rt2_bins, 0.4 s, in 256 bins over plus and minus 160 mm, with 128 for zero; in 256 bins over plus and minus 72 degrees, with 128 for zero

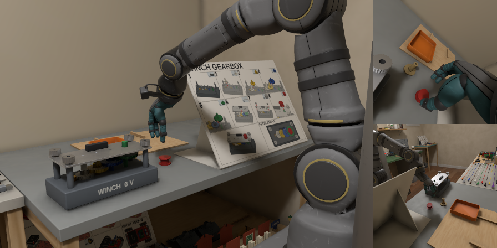R 521 -2 82, -1 1 -100, 95 -32 -1, 46, tips 12 10 104, 20 69 105, 5 69 105. Base. Camera -160 508 290, 73 -65 -20, -67 -75 -1

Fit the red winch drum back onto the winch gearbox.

0 130 120 105 128 128 121 110 128 128 128 128 128 128 128 128 128 128 128 128
